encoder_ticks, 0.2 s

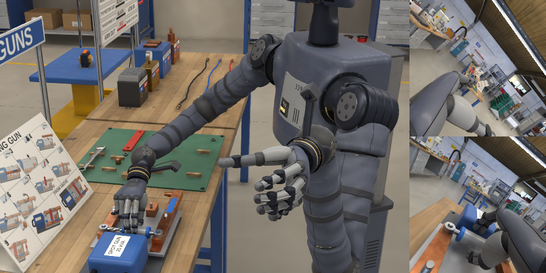R joints 27 43 -50 93 106 -29 -59, 517 -87 63, 17 49 -85, 46 73 51, 43, tips 15 18 124, 24 76 126, 6 75 125, -10 42 63, -22 40 57. L joints 20 21 31 141 -6 -74 94, 462 489 501, 100 7 4, 8 -99 -11, 96, tips 15 12 123, 21 -106 124, 4 -106 125, -13 -107 122, -28 -104 102. Torso joints 774. Base. Camera 737 1124 872, -30 -86 -41, -95 33 -1
2357,2537,1476,3109,3255,1721,1381,43,15,18,124,24,76,126,6,75,125,-10,42,63,-22,40,57,2281,2288,2395,3648,1980,1202,3117,96,15,12,123,21,-106,124,4,-106,125,-13,-107,122,-28,-104,102,774,0,0,2048

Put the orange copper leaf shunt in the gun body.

2364,2561,1477,3138,3248,1720,1412,43,15,18,124,24,76,125,7,76,125,-10,42,64,-22,40,59,2281,2288,2396,3648,1980,1202,3117,96,15,12,123,21,-106,124,4,-106,125,-13,-107,122,-28,-104,102,774,0,0,2048
